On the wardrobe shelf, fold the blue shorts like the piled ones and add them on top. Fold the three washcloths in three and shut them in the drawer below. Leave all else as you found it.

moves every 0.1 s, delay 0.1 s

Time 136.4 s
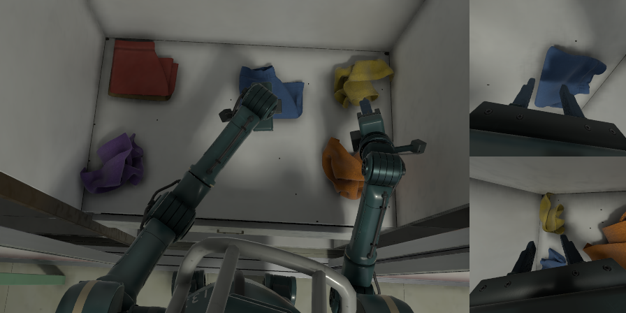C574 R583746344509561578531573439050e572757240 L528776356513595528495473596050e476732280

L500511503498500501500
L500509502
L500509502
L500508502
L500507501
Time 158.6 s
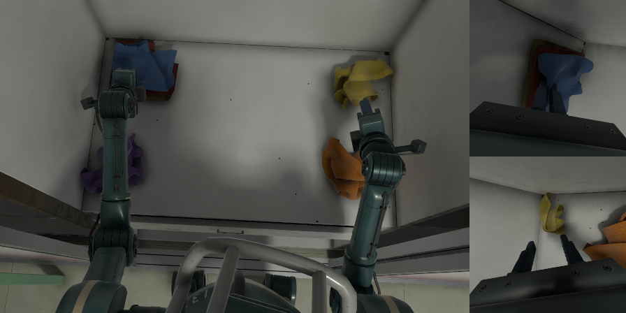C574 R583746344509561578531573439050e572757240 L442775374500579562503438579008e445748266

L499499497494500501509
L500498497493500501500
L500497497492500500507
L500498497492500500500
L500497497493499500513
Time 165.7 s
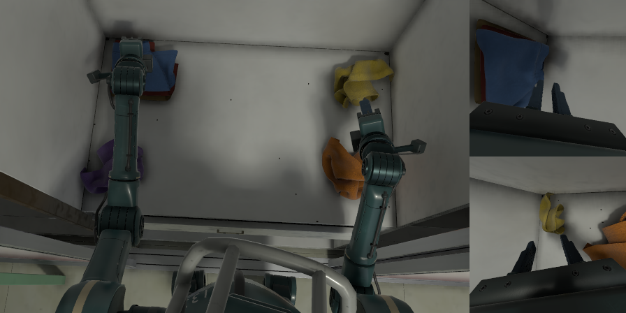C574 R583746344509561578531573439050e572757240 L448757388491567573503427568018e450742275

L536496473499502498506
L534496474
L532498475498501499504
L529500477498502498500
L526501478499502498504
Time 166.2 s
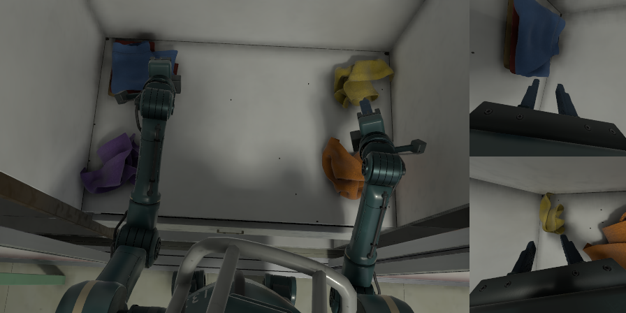C574 R583746344509561578531573439050e572757240 L466755374495569572503428569034e458748266

L525503479
L524505479499501499504e508507484
L523507480499502498500e502507486
L522508481500502498504e495507488
L522510481e496506487
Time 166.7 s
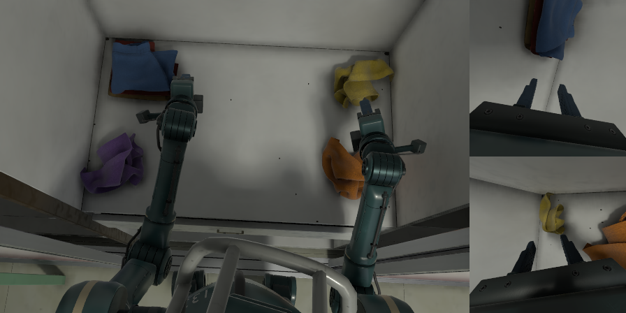C574 R583746344509561578531573439050e572757240 L479757363499570571503429570042e463752258

L522512481499501499504e496506487
L522513481499502498500e499505486
L518513483e496505488
L512508489e496503493
hold
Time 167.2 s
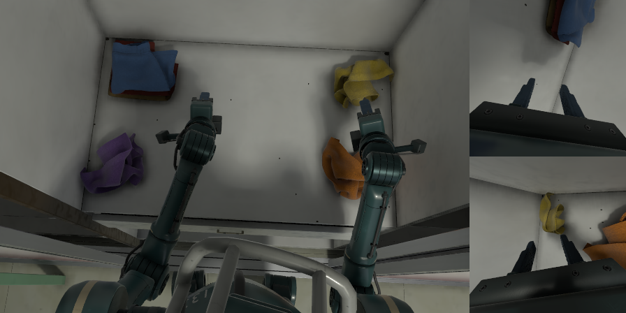C574 R583746344509561578531573439050e572757240 L490763353502571571503429571050e461755251

hold
hold
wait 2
L499500500
hold
hold
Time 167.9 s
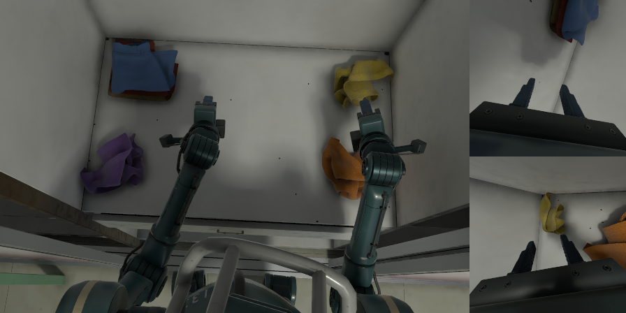C574 R583746344509561578531573439050e572757240 L491764352502571571503429571050e460756251

hold
R497506505502505504497
R494513510505510508500
R494516512507512509500
R495515511507512509495e482501494
R496514511506512509500e491501496
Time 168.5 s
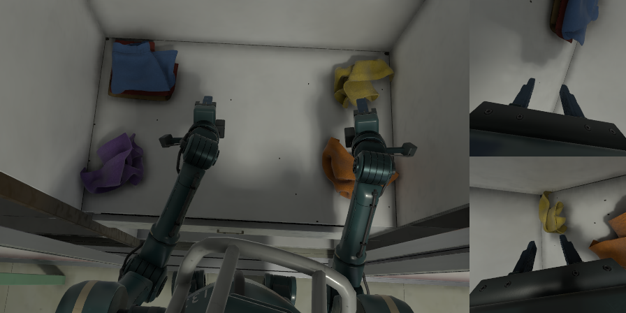C574 R582751348512558581517579441047e565758239 L491764352502571571503429571050e460756251

R497513510506511508500e497501497
R499508507504507505500e506501497
R500503503502503502500e516500498
R501499500501501500497e522500499
R500503502502503502500e510500499
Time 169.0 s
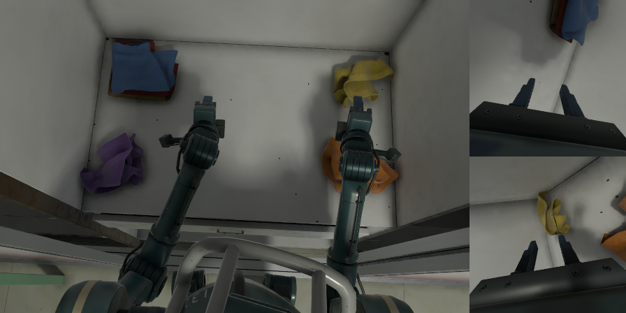C574 R580756352518553583499584446042e566758238 L491764352502571571503429571050e460756251

R499509507504507506500
R498510508504508506500e490500501
Re506500501
Re518499500
R501501501501502502497e514499500
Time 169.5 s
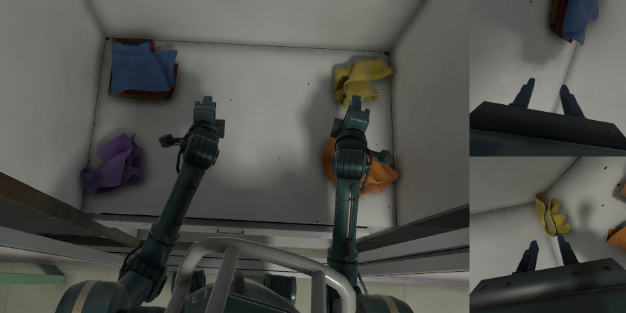C574 R580759354522551584488586451039e567758238 L491764352502571571503429571050e460756251

R500506505503506505500e497500502
R500511509504508506500e485500503
R500513510503506504500e488499505
R502512510e497499505
R503512509e501499506
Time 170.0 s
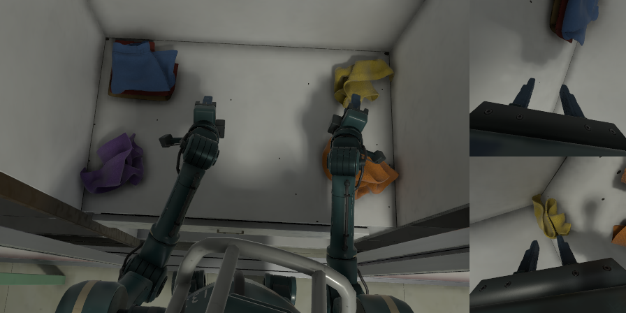C574 R580762358525549584478587456036e567758239 L491764352502571571503429571050e460755251

R503509508e501499505
R502505504
hold
hold
hold
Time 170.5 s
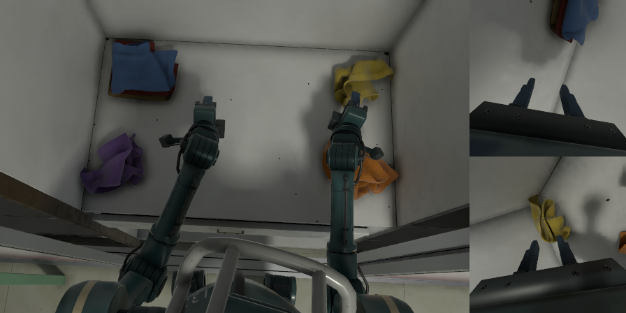C574 R581766361526548584478587456036e567758241 L491764352502571571503429571050e460756251

R501502503
R502504507
R502504509
R502503509
R502503509
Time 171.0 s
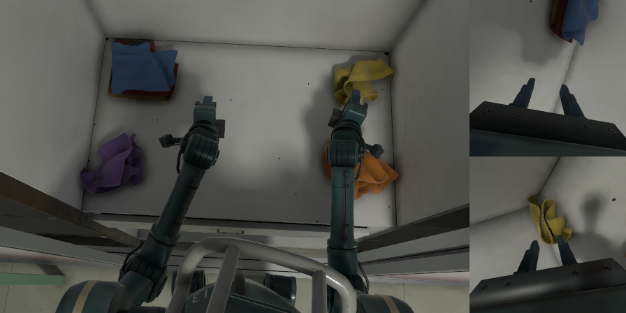C574 R582767364526549584478587456036e567757243 L491764352502571571503429571050e460756251

R503504508
R503504509
R502504508500500500491
R501503504
R500503501500500500485
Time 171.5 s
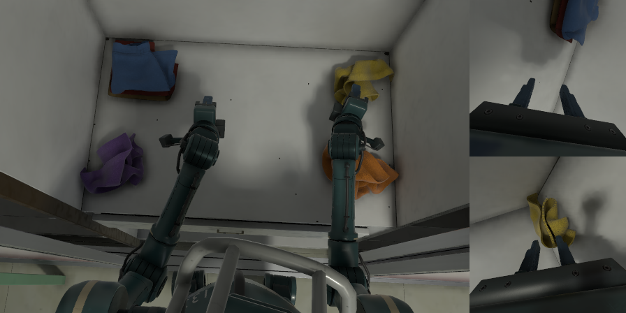C574 R583769368526549583478587456028e567756247 L491764352502571571503429571050e460756251

R499502499
R499503499500500500491
R499502499
R500502499500500500491
R500502498
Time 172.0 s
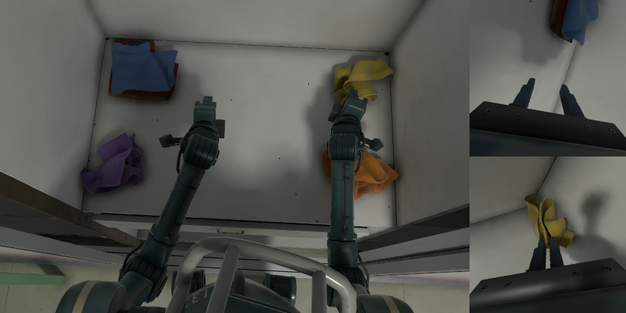C574 R583771368526549583478587456005e567756247 L491764352502571571503429571050e460756251

R499502498
hold
R500501500
hold
hold
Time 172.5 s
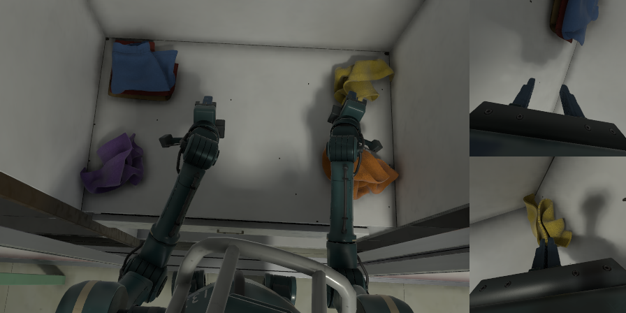C574 R583771367526549584478587456003e567756246 L491764352502571571503429571050e460756251

hold
R498492497500498500500 L498496497500500496500
R495483494499497500500 L496492493500500492500
R493479493499497500500 L494490491500500490500
R493479493499497499500e507500498 L494490491500500489500
R493478493499497499500 L495491492499500490500
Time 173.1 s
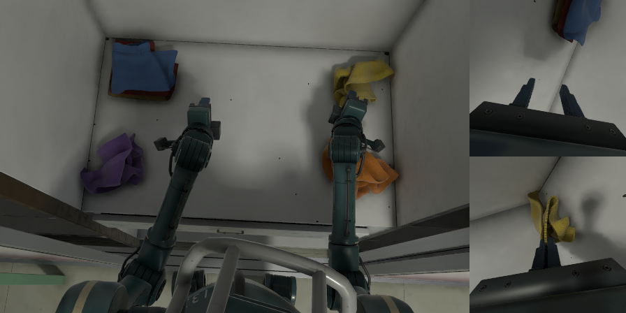C574 R581766365523549584479587455003e568756245 L490761349509570571496429570050e459757248

R492477493499497500500 L496491492499501490500
R491477494499497500500 L496491492500501490500
R491475494499496499500 L496491491500500490500
R490474493499496499500 L496491492500500490500
R489473493499496499500 L497491492500500490500
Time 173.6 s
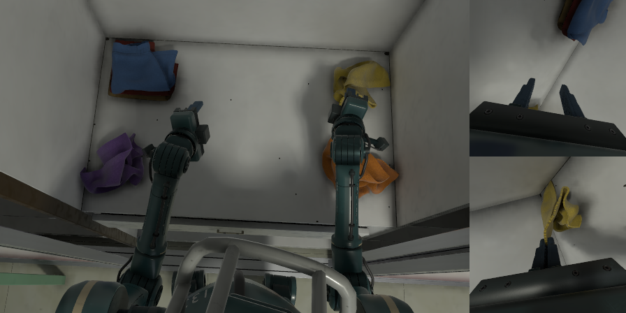C574 R577754361519550584483586452003e570756245 L487756345522567570484431571050e458758244

R487471493499495499500e503498507 L497491493500500490500
R486469493499495499500e504497510 L498491493500500490500
R485468493499496499500e501495512 L499491492500500490500e496502493
R483467493499496499500 L499492492500500490500e490501494
R482467494499495499500 L499492493499500489500e491501496
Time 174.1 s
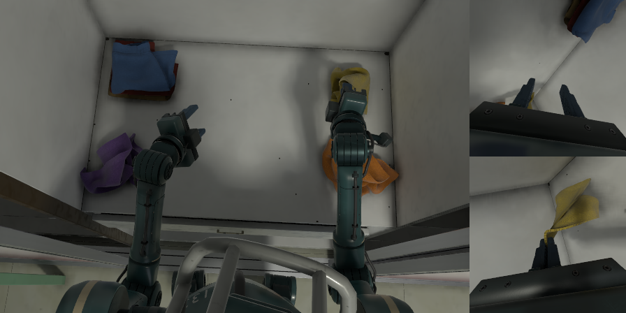C574 R570738357513551585489586450003e570755249 L486751341535562570472435571050e457759240

R482468494499495500500 L499492493498501489500
R483469494499495500500 L500491493497501489500
R482470494499495499500 L500492493497501490497
R482472495499495499500 L500492493498501490500
R483475495499496499500 L500492493498501489500
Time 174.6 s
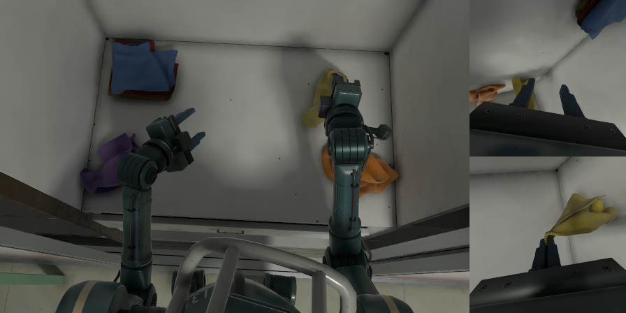C574 R561722353506553585495585448003e567751259 L486747337547556568461444573047e455759238

R483477495 L499492494498501489500
R483479496e493490515 L500492494497501489500
R482481497 L500492493497501489500
R483481497 L500492493498501489500e493501496
R482481496500499500500 L500493494498501490500e485501495
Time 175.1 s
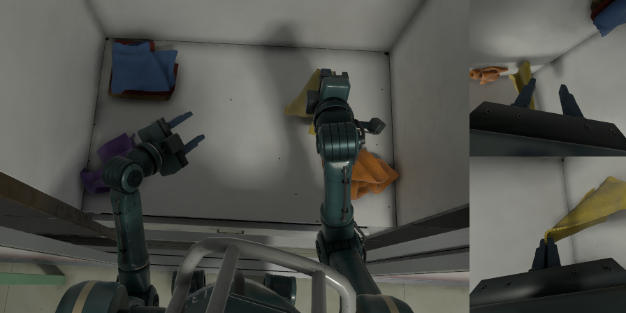C574 R551710351504553585497585447003e563745267 L485742333559549565452456576047e456759236

R482482496 L499493494497500490500e489501496
R482484497 L499492494497500489500
R482485498 L500493494498501489500
R482486498 L500493494498501489500
R482487497 L500493494498501489497
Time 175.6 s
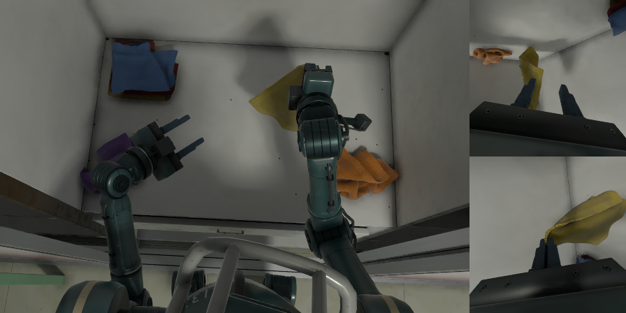C574 R542701349503553585498585447003e556740273 L485738330568539562446470578047e453760234

R482487498 L500492494498501489500
R483490499 L500493495498501490500e497500496
R489494499 L500496497498501494500e494500497
Le496500499
R500499500
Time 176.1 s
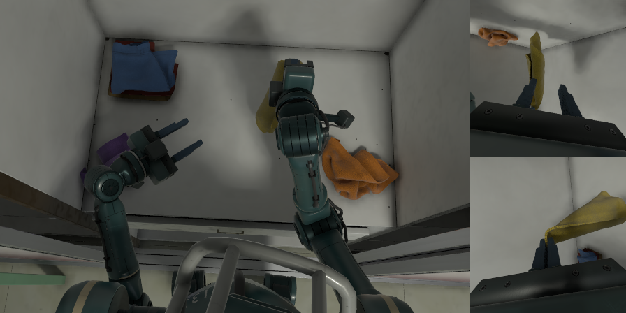C574 R534695348503553585498585447003e551735276 L485735327575528560443482580044e453760231

hold
hold
hold
hold
hold
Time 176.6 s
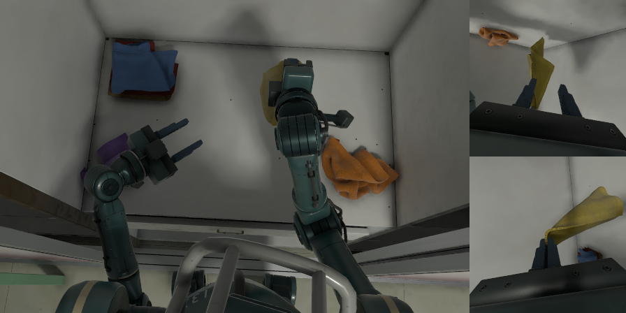C574 R533695348503553585498585447003e551735277 L485735327575529559443482580044e453760231

hold
hold
hold
hold
hold
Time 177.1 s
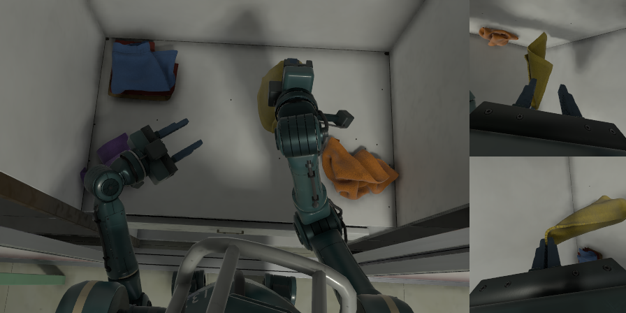C574 R534695348503553585498585447003e551735277 L485735327575529559443482580044e453760231

hold
hold
hold
hold
hold
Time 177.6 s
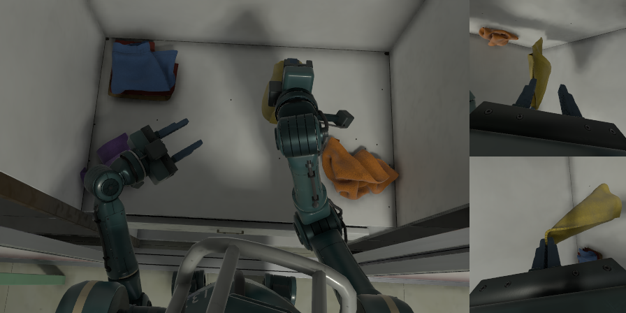C574 R534695348503553585498585447003e551735277 L485735327575529559443482580044e453760231

hold
hold
hold
hold
hold
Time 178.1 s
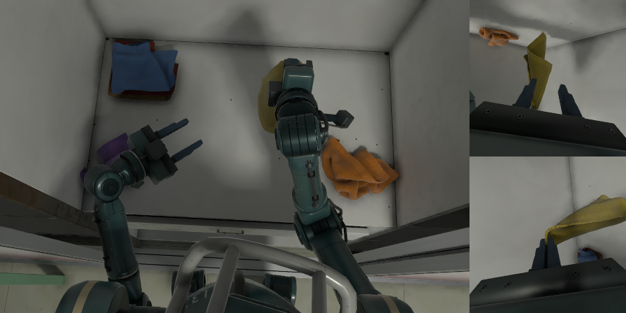C574 R534695348503553585498585447003e551735277 L485735327575529559443482580044e453760231

hold
hold
hold
hold
hold
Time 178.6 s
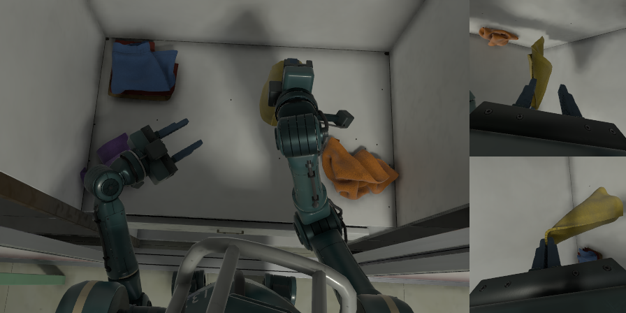C574 R534695348503553585498585447003e551735277 L485735327575529559443482580044e453760231

hold
hold
hold
hold
hold
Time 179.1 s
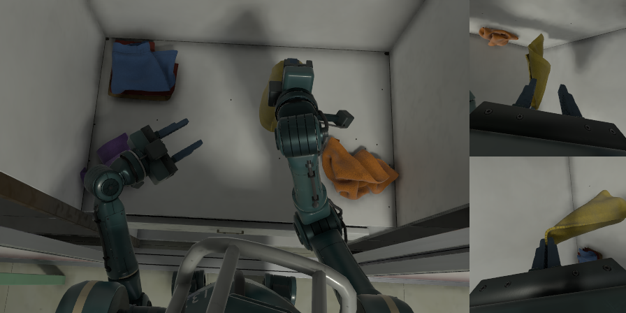C574 R534695348503553585498585447003e551735277 L485735327575529559443482580044e453760231

hold
hold
hold
hold
hold
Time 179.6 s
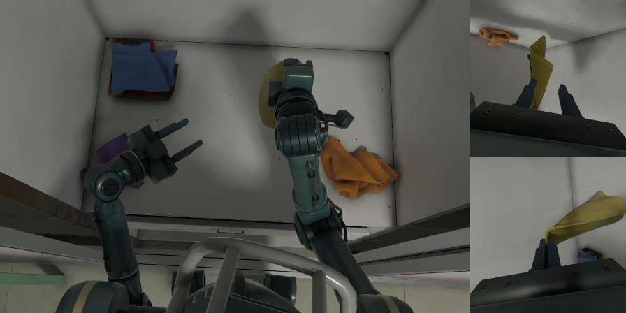C574 R534695348503553585498585447003e551735277 L485735327575529559443482580044e453760231

hold
hold
hold
hold
hold
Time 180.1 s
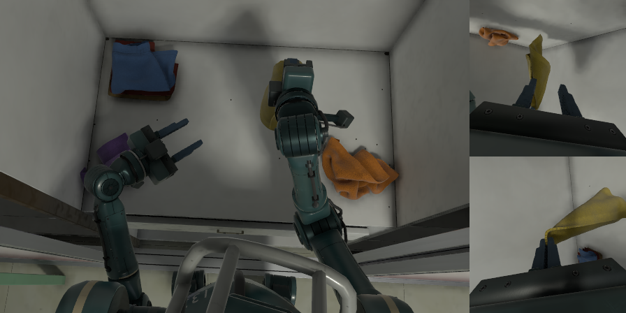C574 R534695348503553585498585447003e551735277 L485735327575529559443482580044e453760231

hold
hold
hold
hold
hold
